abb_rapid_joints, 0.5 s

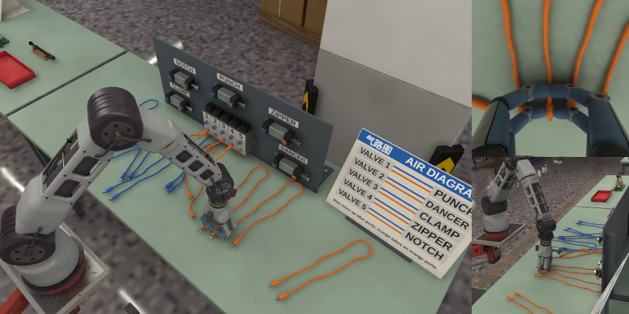R joints 29 40 111 -5 33 61, 715 -255 2, -9 -1 -100, 8 -100 0, 0, tips 19 -6 128, 18 5 128, -18 11 129, -18 -13 131. Torso joints 402. Base. Camera 278 -740 1089, 50 45 -74, 65 -76 -2
MoveAbsJ [29.2,39.8,111.3,-5.3,33.3,60.5], vmax, fine, tool0;
g_MoveTo 0.0;
Set_thumb [18.8,-6.1,127.9];
Set_index [18.4,5.0,127.6];
Set_middle [-18.4,10.7,128.5];
Set_ring [-18.4,-12.6,131.2];
Set_torso [401.8];
Set_base [0.0,0.0,0.0];

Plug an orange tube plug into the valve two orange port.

MoveAbsJ [29.3,38.1,111.4,-4.7,34.8,60.0], vmax, fine, tool0;
Set_thumb [18.8,-0.4,124.8];
Set_index [18.4,-3.5,122.5];
Set_middle [-18.4,-3.3,122.0];
Set_ring [-18.4,4.6,121.6];
